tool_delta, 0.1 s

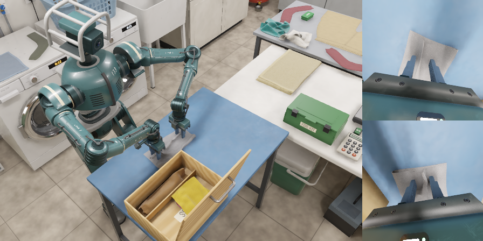R -173 1263 992, 1 100 1, -73 0 68, 34. L -51 1264 1132, 0 100 -1, 75 -1 -66, 34. Base. Camera 2084, -3 72 70, 100 4 0

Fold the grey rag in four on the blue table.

R500500504 L500500502
